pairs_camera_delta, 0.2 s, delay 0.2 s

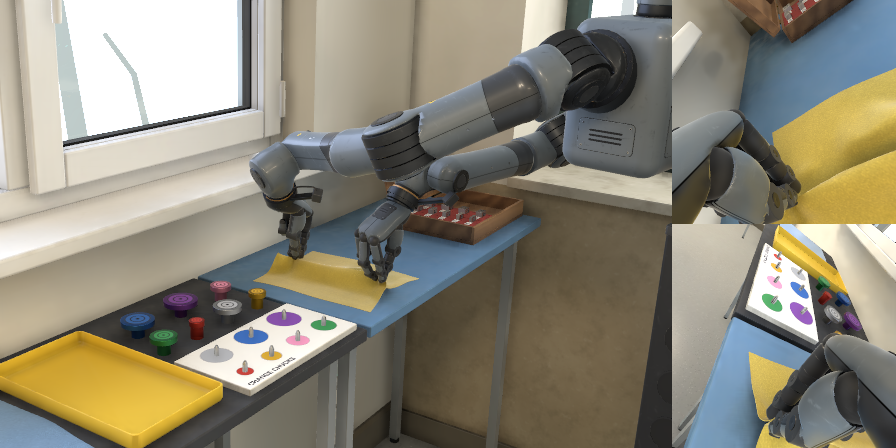R 82 95 1626, -4 95 30, -80 15 -59, 0, tips 14 37 124, 23 46 123, 6 48 124, -13 40 59. L -78 55 1737, -4 95 30, -30 28 -91, 0, tips 16 -41 122, 24 -48 124, 6 -41 120, -13 -41 58. Base. Camera 618, 3 -95 -30

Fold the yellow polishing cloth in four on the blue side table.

R: position x=+4 y=-7 z=-5 rotation rx=-0.2 ry=+0.0 rz=-0.1 thumb thumb_x=+8 thumb_y=+42 thumb_z=-23 index index_x=-1 index_y=-19 index_z=-10 middle middle_x=+0 middle_y=-19 middle_z=-12 ring ring_x=+0 ring_y=+1 ring_z=-1 | L: position x=+1 y=-7 z=-3 rotation rx=+0.0 ry=+0.1 rz=-0.2 thumb thumb_x=+6 thumb_y=-35 thumb_z=-20 index index_x=-2 index_y=+20 index_z=-10 middle middle_x=+0 middle_y=+12 middle_z=-8 ring ring_x=+0 ring_y=-1 ring_z=-1 | base forward=+0 left=+0 turn_left=+0.0
